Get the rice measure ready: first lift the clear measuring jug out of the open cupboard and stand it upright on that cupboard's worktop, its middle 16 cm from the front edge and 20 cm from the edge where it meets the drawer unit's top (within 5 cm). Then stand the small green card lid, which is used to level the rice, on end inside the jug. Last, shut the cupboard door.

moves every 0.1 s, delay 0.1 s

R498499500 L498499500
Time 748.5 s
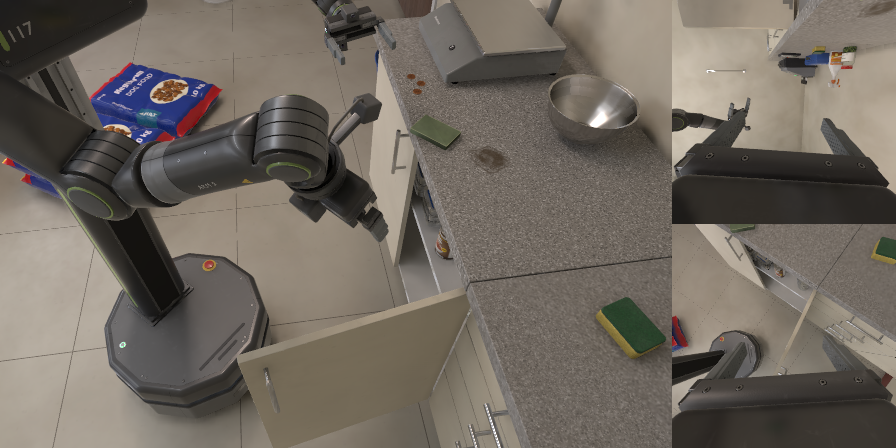C552 R504625354527590534574503433110e427609355 L519646484536507407593491535110e443595545

R496499494500501498500 L501500498499499502500
R493500484500502494500 L505502495498497505497
R490500476500503492500 L509504491498494509500
R487499472499503492500 L513505488497492512500
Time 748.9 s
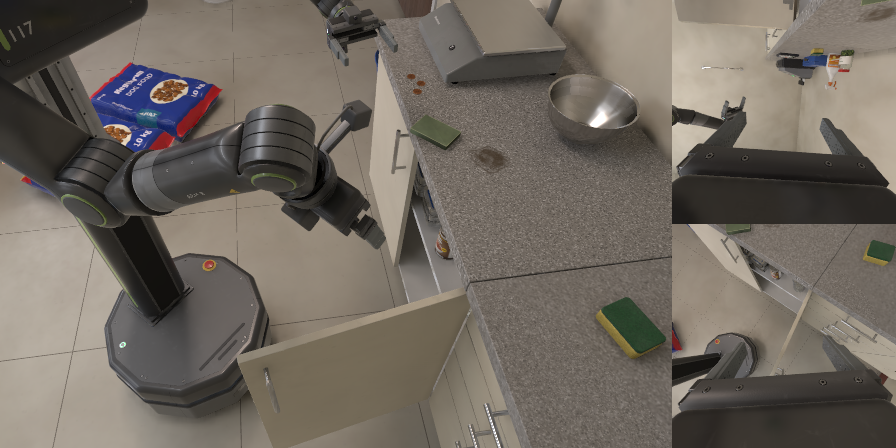C552 R503626350532589533573499431110e425611354 L521647482538508408592497538107e443597544

R485499471499503492500 L516505487495491514500
R484499471498504492500 L516506487494490514496
R484499472498504492500 L516506488494490514500
R484498473498504492500 L516506489494490514500
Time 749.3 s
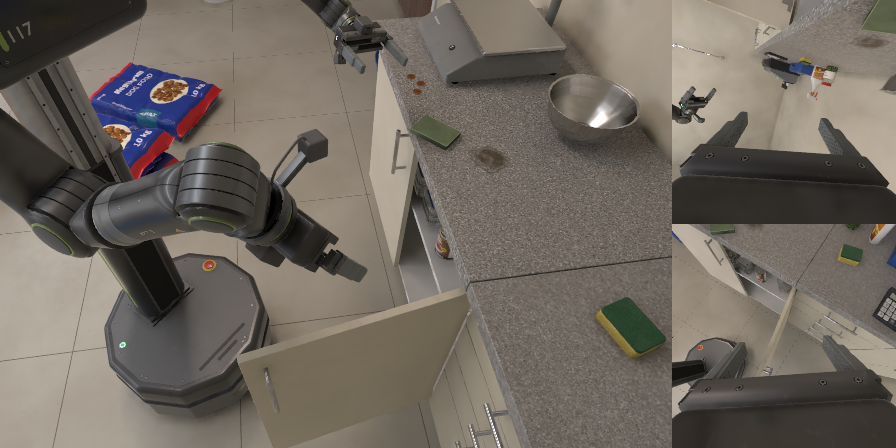C552 R497625337545584529568488428110e416617347 L528650476549510413584519550103e443601541

R484498472498504492500 L515504489493490514500
R484499472497504493500 L514504489493490514496
R483499471497504493500 L514504489493491513500
R483498472497503492500 L514503489492491513500
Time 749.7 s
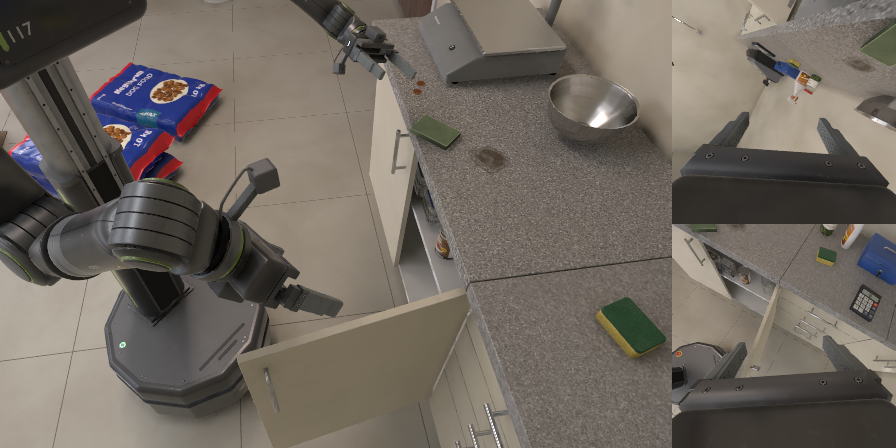C552 R490625325556580523562478424110e406622340 L536653472559513420569542558099e444607538

R483498472497503492500 L513502489491490513500
R484498472498504492500 L512502490492490513496
R485498476498504493500 L512502490491490512500
R487498481498503495500 L512502490491490512500
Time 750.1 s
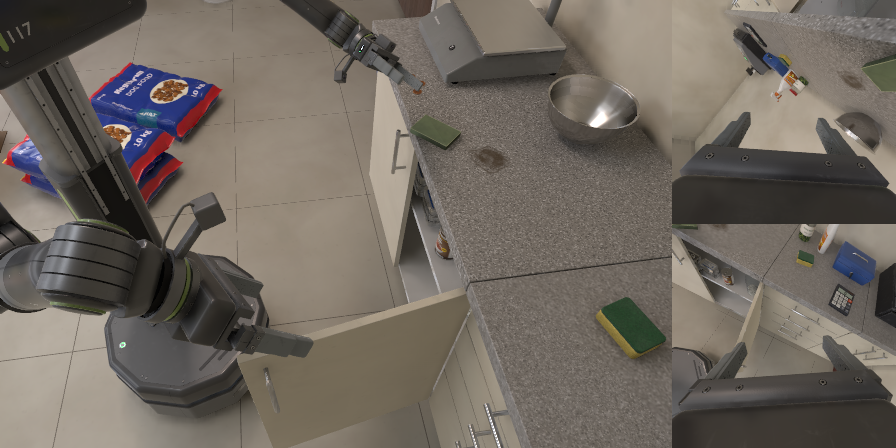C552 R483624312566573516554468422110e394625331 L542654467567516428550562560095e445611533

R492498488499502497500 L511502490491491512500
L510501491490491512496
L510501491490490512500
L509501491490490511500
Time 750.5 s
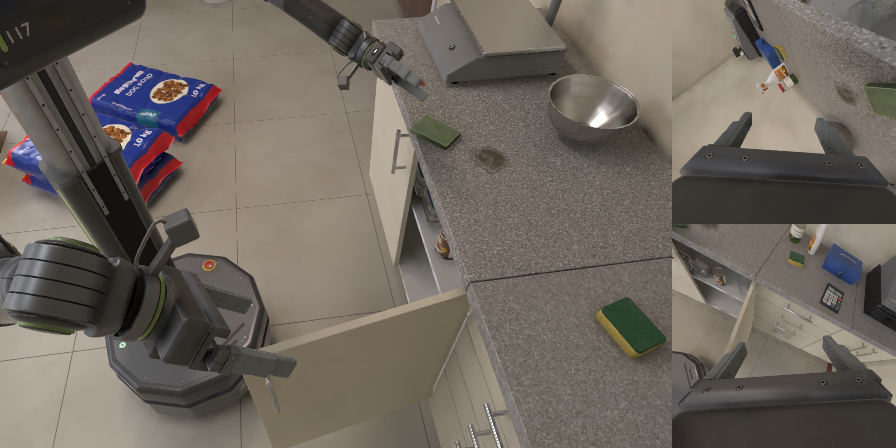C552 R481624308569571513551465421110e388626328 L548655462574519436527579555091e446616529

L508500491489490511500
L507499491489490511497
L506498493491492509500
L503499495494494506500
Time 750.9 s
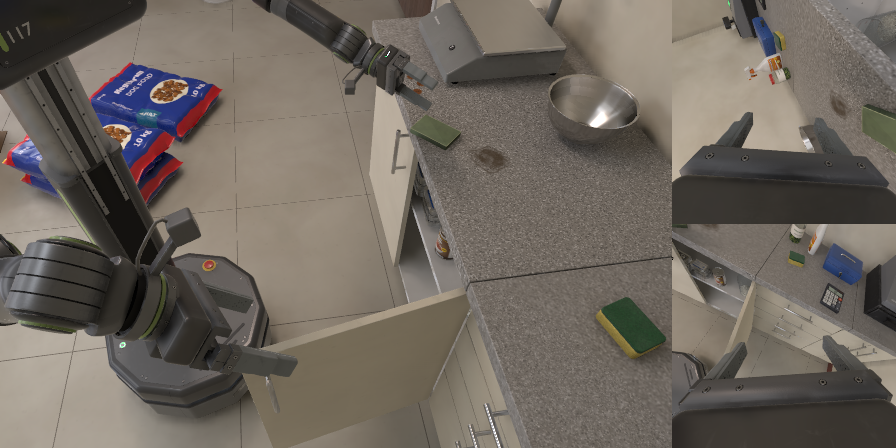C552 R481624308569571513551465421110e388626328 L552656458580523444505590544088e448620524

L500500497496496505500
L500498498496496504500
L500497498495496503500
L501498496493494505497
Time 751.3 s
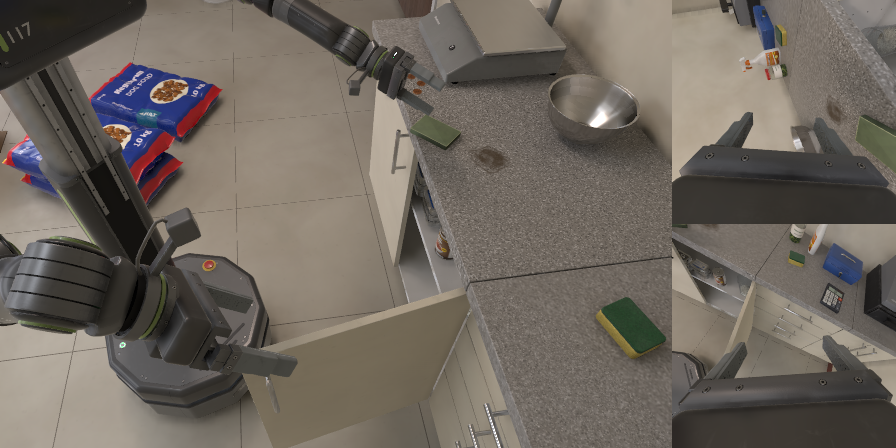C552 R481624308569571513551465421110e388626328 L554656456581525448495593537088e449622522

L503498493490491508496
L504498492488489509500
L504499492488490510500
L503499492488490510500
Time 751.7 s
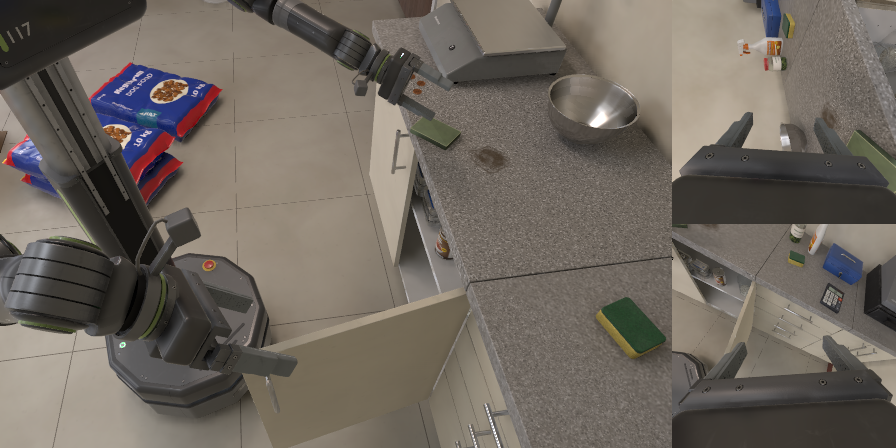C552 R481624308569571513551465421110e388626328 L557656453585528455480596520087e450625518

L503498491488490509496
R498499500 L503498492488490509500
L502498492488490509500
L501497491488489508500
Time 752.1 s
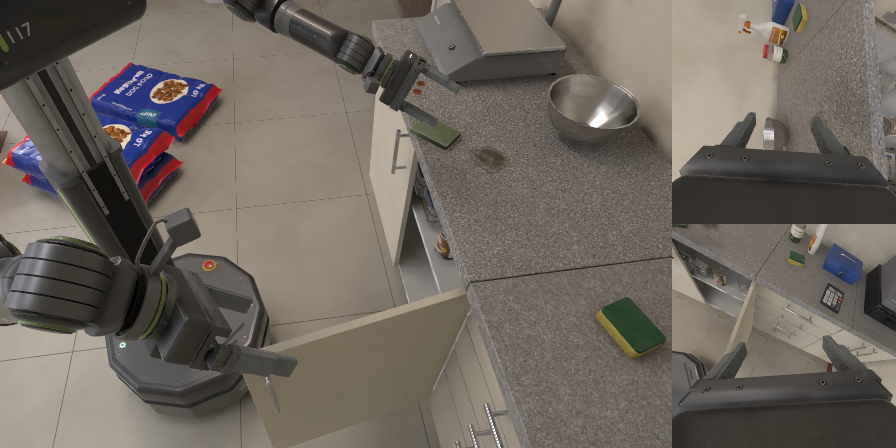C552 R481624308569571513551465421110e388626328 L559656449587533463464593498080e451628513

L501497491488489508497
L501497491488489508500
L500498492488490509500
L499497492488490508500
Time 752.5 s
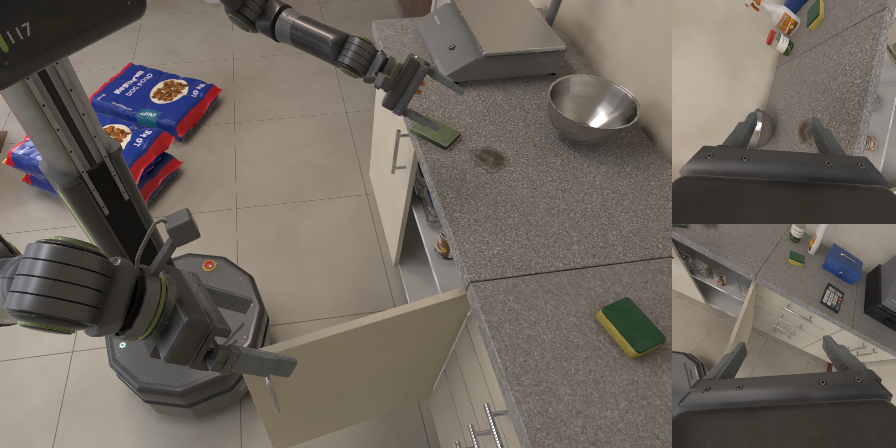C552 R481624308569571513551465421110e388626328 L560655445588538471454585474077e453631507

L499497492488489508496
L499496491487489508500
L498496491487489507500
L497496492488488507500
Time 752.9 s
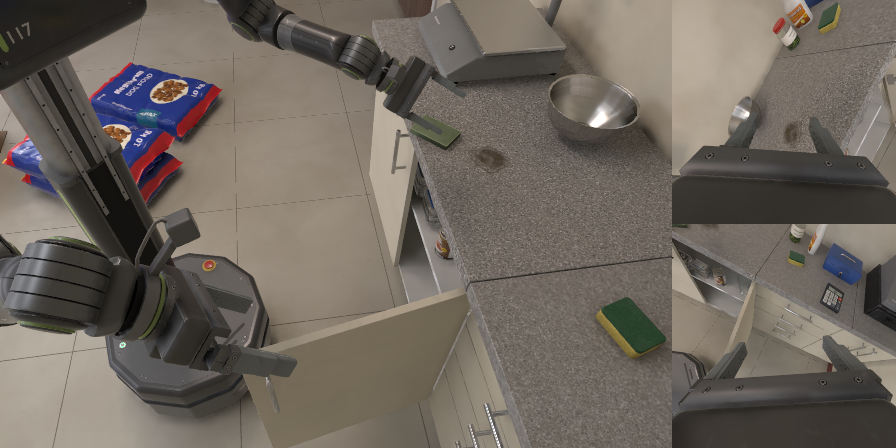C552 R481624308569571513551465421110e388626328 L560654442587544477451572451073e455633501

L496496492488488507497
L496496492488489507500
L495496491488489507500
L494496491488488507500
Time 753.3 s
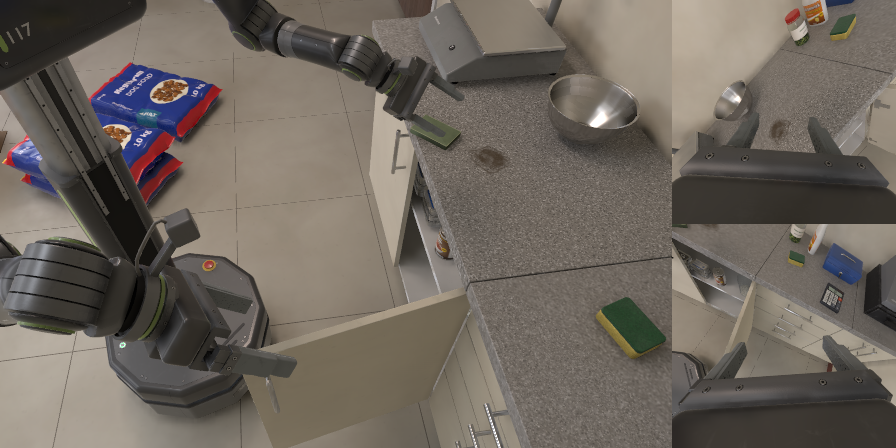C552 R481624308569571513551465421110e388626328 L559653438585550484454555430070e456634495

L494495491488488507496
L494496492488488507500
L493495492488488506500
L492495492488488506500
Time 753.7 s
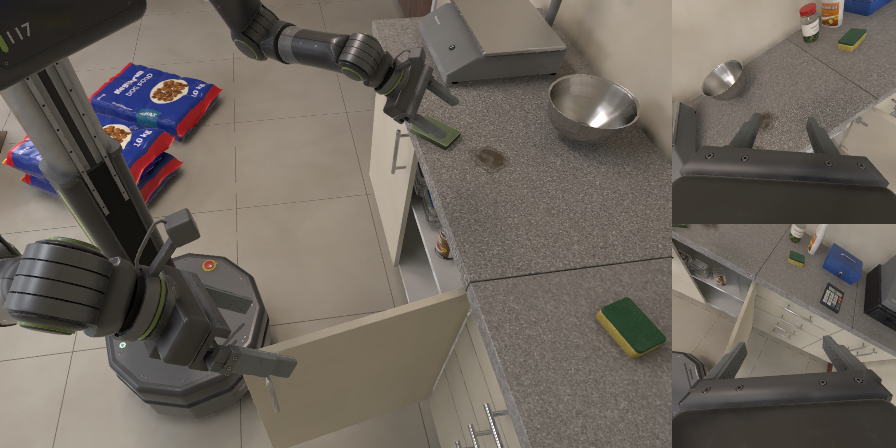C552 R481624308569571513551465421110e388626328 L556651434582557490464536414066e458636488

L492494491488488507496
L492494491489488507500
L490494491489487506500
L490494492489487506500
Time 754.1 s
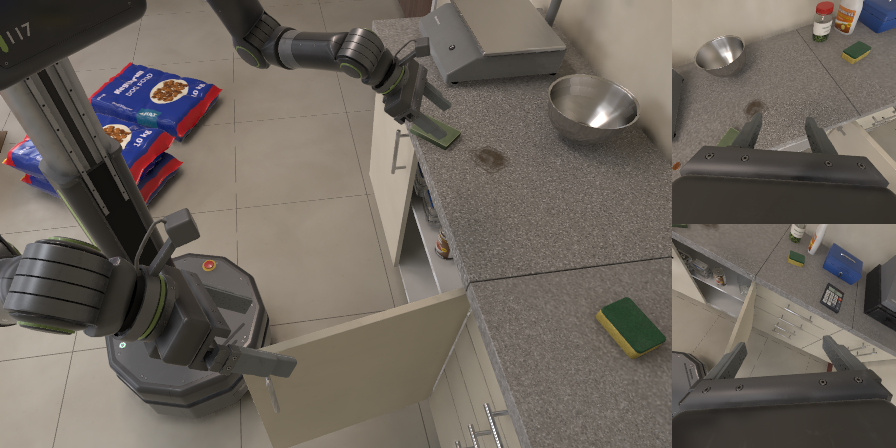C552 R481624308569571513551465421110e388626328 L553649430577564494479516404062e460637482

L490495493490488506500
L492495494493491504500
L494496496495494503497
L497498498497497502497
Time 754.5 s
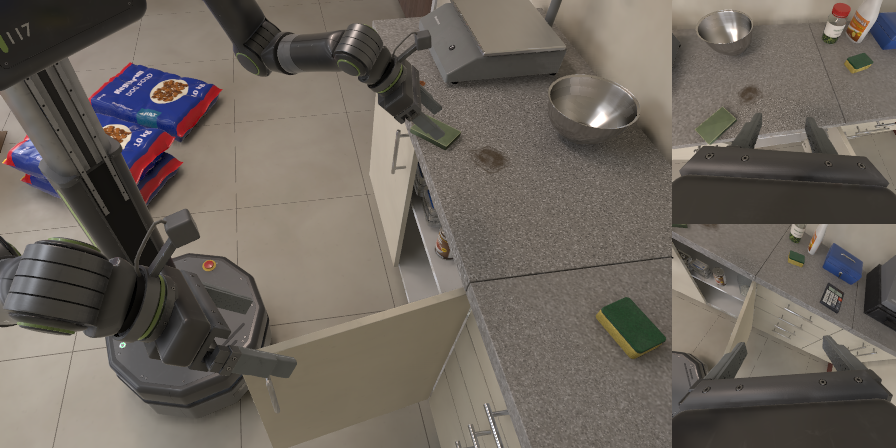C552 R481624308569571513551465421110e388626328 L550647427573569497495502400062e460637476

L498499500499499501497
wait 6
R498499501
L498499501
R498499500
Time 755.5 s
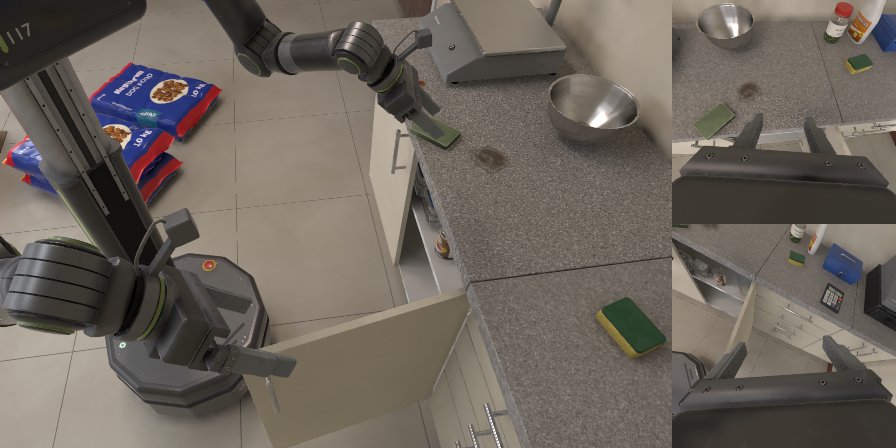C552 R481624308569571513551465421110e388626328 L549647427572570498496500400059e461637475

hold
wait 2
R499500501 L499500500
R499503501e501503500 L499502500e501503497
R498506501e501507499 L499506500e501507498
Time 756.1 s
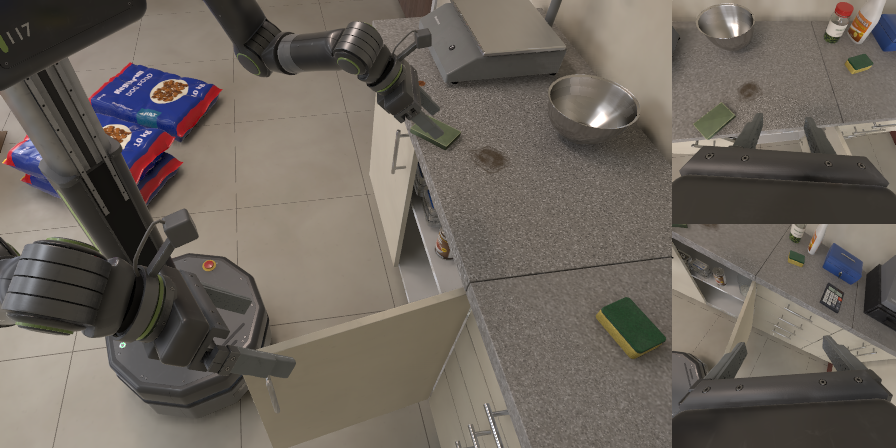C552 R480624308569571513551465421110e388626328 L549647427572570498496500400059e461637475

R498509500e502510499 L499509500e502511498
R499512500e502512499 L499512500e502513498
R499515500e502515500 L499515501e501516498
R499518501e501518500 L499518501e501518498
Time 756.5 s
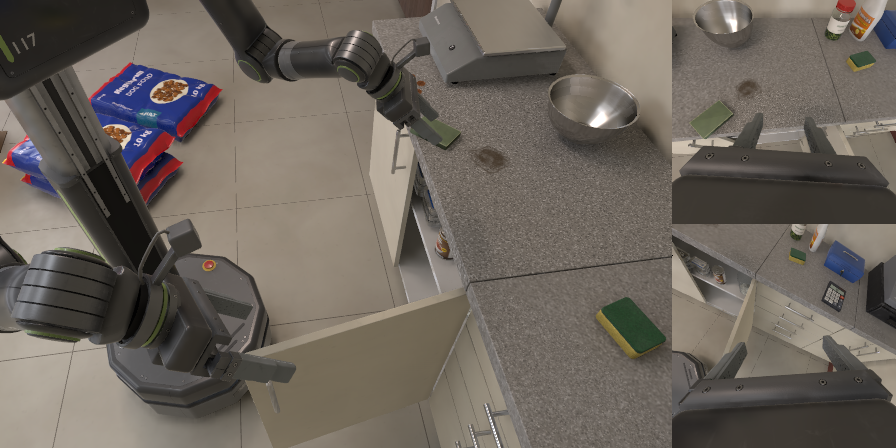C552 R480628308569571513551465421110e388630328 L549652427572570497496500400059e461642475

R499521501e501520501 L499520501e500520498
R499523501e500521501 L499523500e499521498
R498523500e500521501 L499523500e499521497
R498520500e501520500 L498520500e500520498
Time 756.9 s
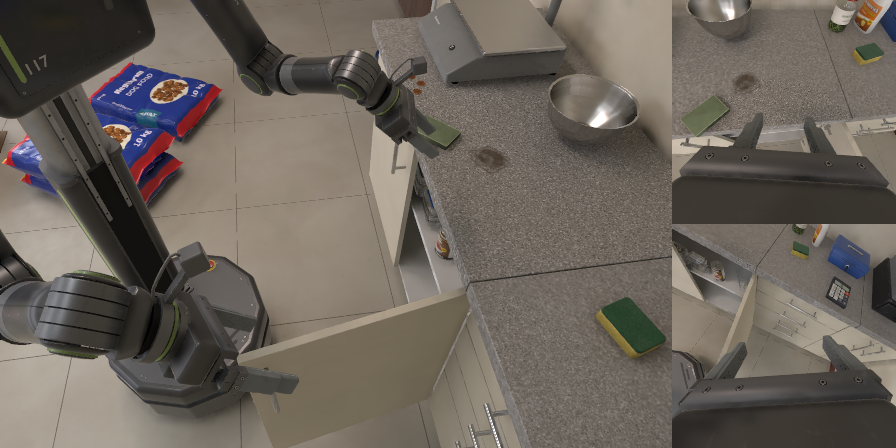C552 R480638308569571513551465421110e388639329 L549662427572570498496500400059e460650475

R499520500e501519500 L498519500e501520498
R499519500e502519500 L499519500e501520498
R499519500e502519499 L499518501e502520498
R499519500e502520499 L499518501e502520498
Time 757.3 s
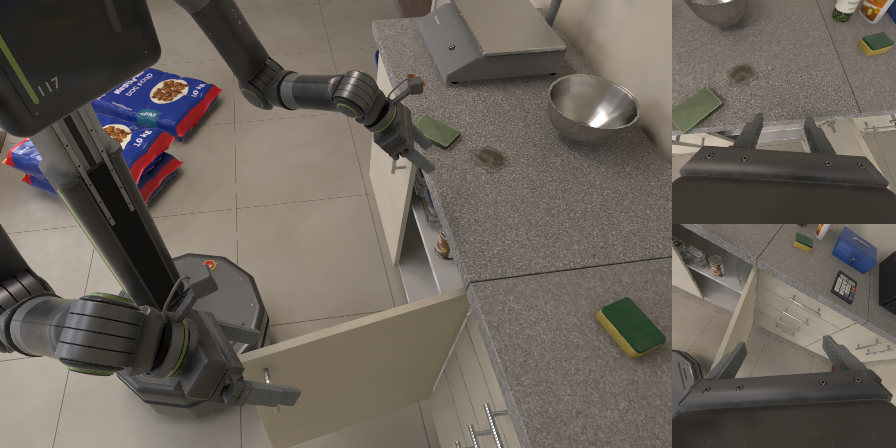C552 R480648308569571513551465421110e388648329 L549671427572570498496500400059e460660475

R499520501e501520500 L499519500e501520498
R499518501e501519500 L499519500e501519498
R498519501e501519500 L499519500e501519498
R498519500e501519499 L499519501e501519498
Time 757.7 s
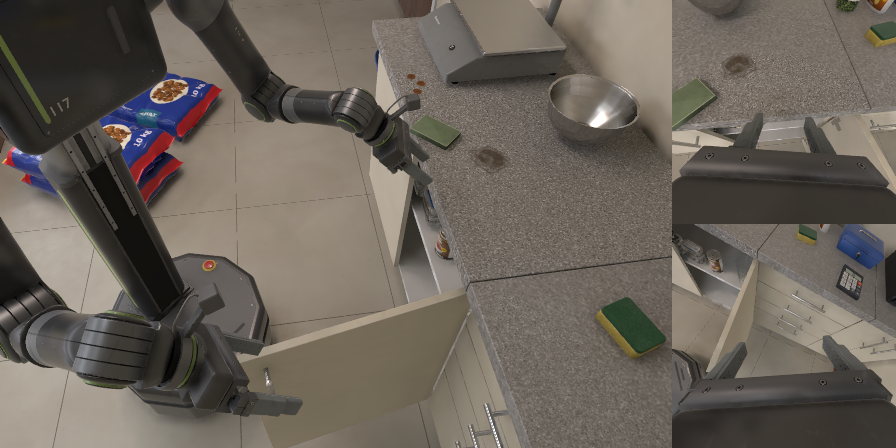C552 R480657308569571513551465421110e388658329 L549680427572570497496500400059e460669475

R499518500e502519499 L499518501e501520498
R499519500e502519499 L499519500e501520498
R499520500e501519500 L499519500e501520498
R499519500e501519500 L499519500e501520498
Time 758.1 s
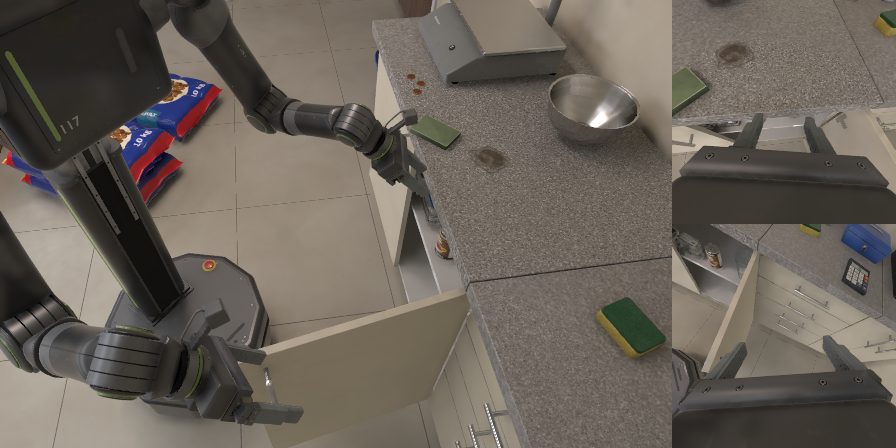C552 R480666308569571513551465421110e388666329 L549689427572570498496500400059e460678475

R499518501e502519500 L499518501e501520498
R499518501e502519499 L499518501e502520498
R499520501e501520500 L499520500e501520498
R499520500e501519500 L499520500e501520498
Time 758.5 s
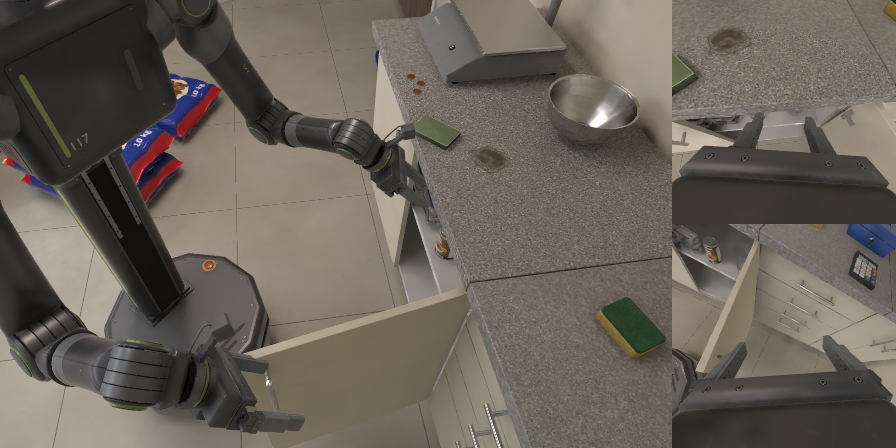C552 R480674308569571513551465421110e388675329 L549698427572570498496500400059e460687475

R499519500e501519499 L499518500e501520498
R499517500e502519499 L499517501e502520498
R499519501e501520500 L500519500e501520498
R499519501e501519500 L500520500e501520498
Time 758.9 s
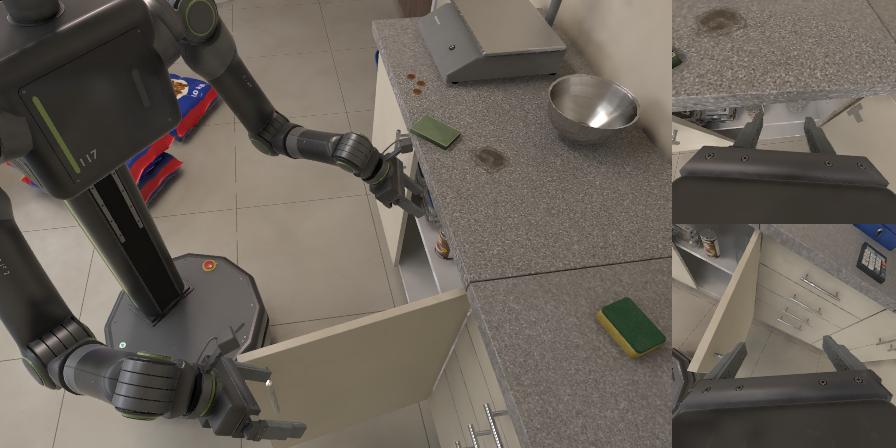C552 R480683308569571513551465421110e388684329 L549707427572570498496500400059e460696475

R499520500e501520500 L499520500e500520498
R499519500e501519499 L499518501e501520499
R499519500e501520500 L499519501e501520499
R499519500e501520500 L499519500e500520498
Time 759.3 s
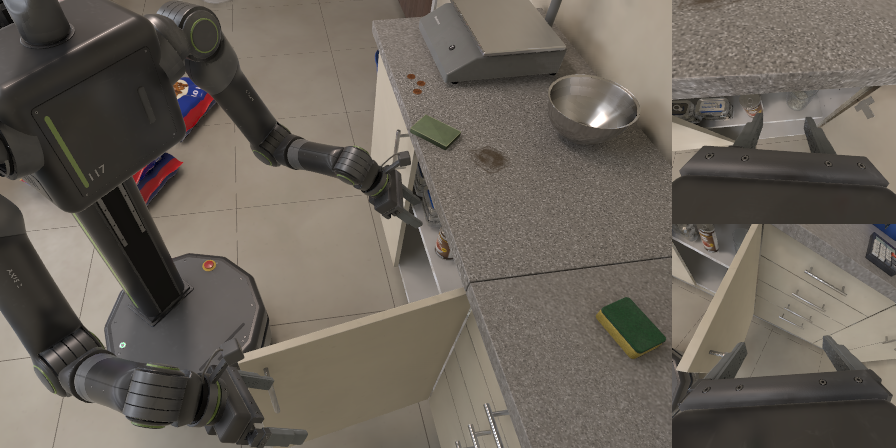C552 R480693308569571513551465421110e388693329 L549716427572570498496500400059e460705475

R499520500e501520500 L499520500e500520498
R499519501e501520500 L499519500e501520498
R499520501e501520500 L499520500e500520498
R499519500e501519500 L499518500e501520498
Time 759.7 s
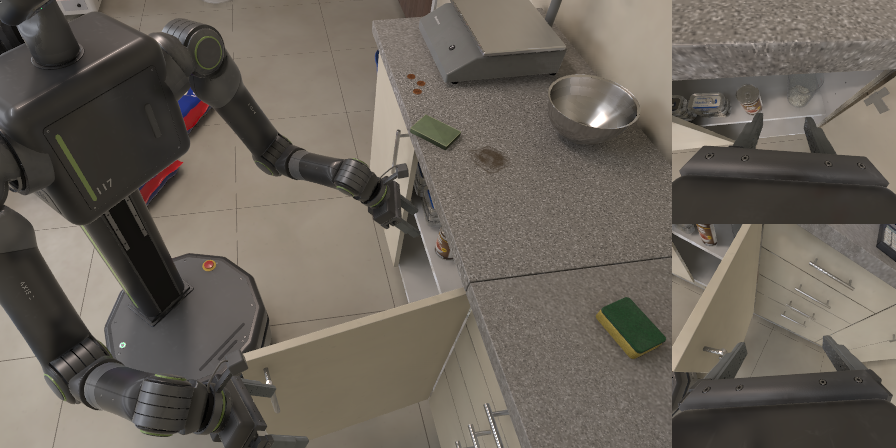C552 R480702308569571513551465421110e388702329 L549725427572570498496500400059e460714475

R499518500e501519499 L499518501e501520499
R499519500e501520500 L499519501e501520499
R499519501e501520500 L499520500e500520498
R499519501e501519500 L499518500e501520498
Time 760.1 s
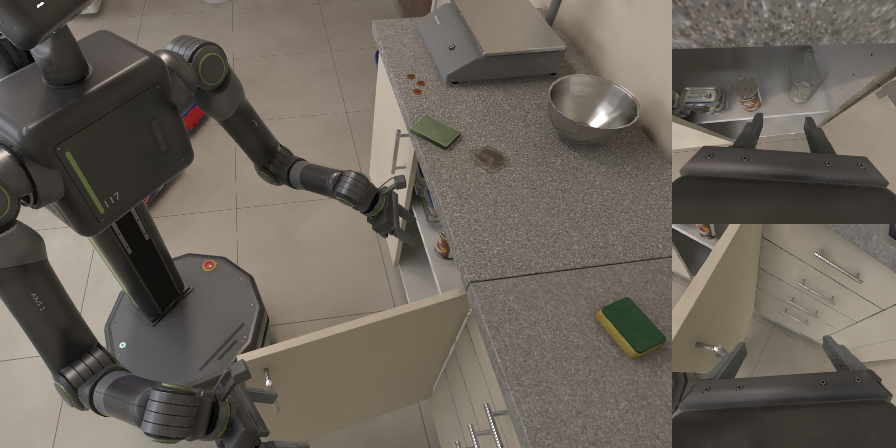C552 R480710308569571513551465421110e388711329 L549734427572570498496500400059e460723475

R499518500e501519499 L500518500e501519499
R499517500e501519499 L500517500e502519499
R499515500e502518498 L499515501e502519499
R499512500e502516498 L499512501e503517499
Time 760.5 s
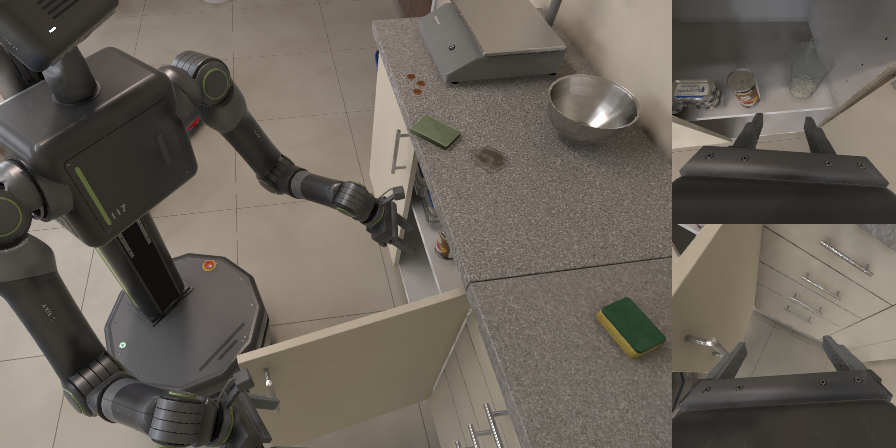C552 R480719308569571513551465421110e388720329 L549742427572570497496500400059e460731475

R499509500e502511499 L499509500e502512498
R499505501e501506500 L499505500e501507498
R499502501 L499502500
hold
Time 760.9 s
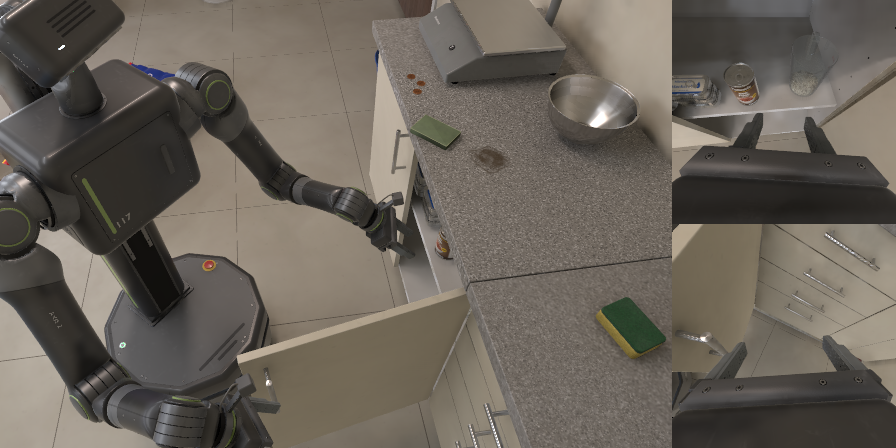C552 R480723308569571513551465421110e388725328 L549747427572570497496500400059e461737475

hold
hold
L507502499499500496500
L516504497498500491497
L524505495497499487500
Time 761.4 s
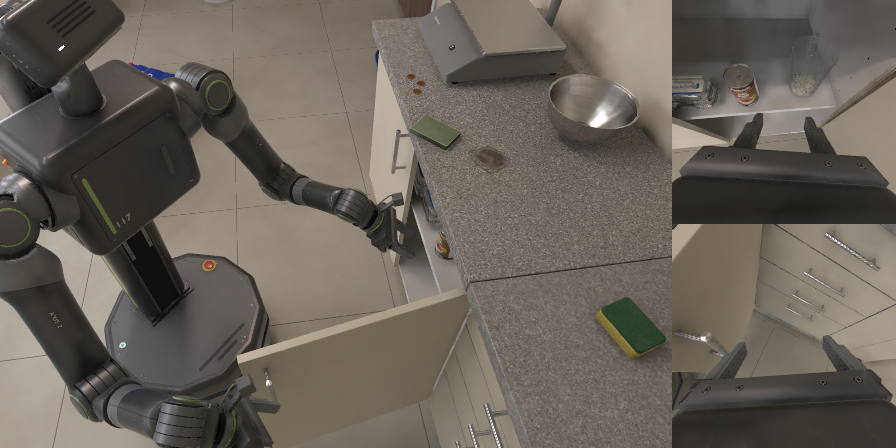C552 R480724308569571513551465421110e388726328 L550747426573568497496500400059e461737475

L530505494496499484500
L538505493496499483500
L544505493496500484492
L548504494497500488500
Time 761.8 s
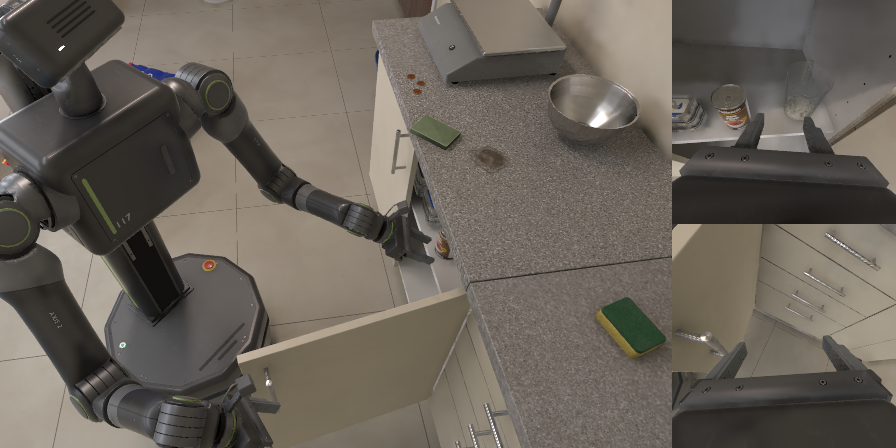C552 R480724308569571513551465421110e388726328 L564750424586550495497495400056e461737472

L550502497499500492497
L549500498499500496500
L544499499
L533498500
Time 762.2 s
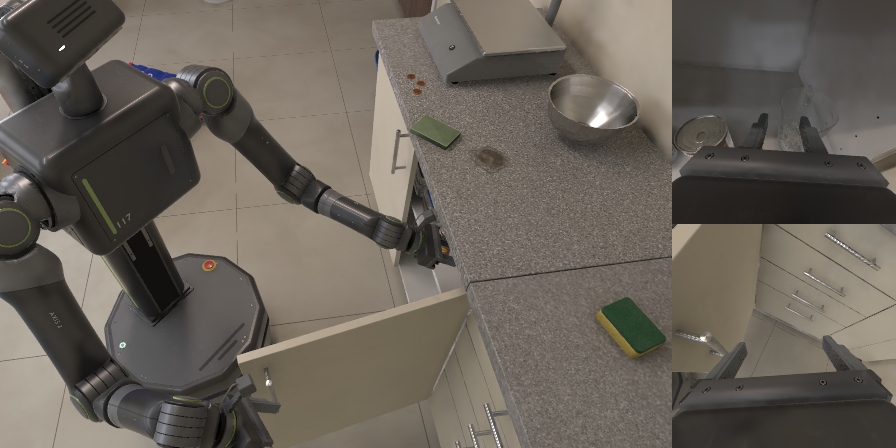C552 R480724308569571513551465421110e388726328 L586752422592539494497493400045e475730467

L522497500
L510498500
hold
hold
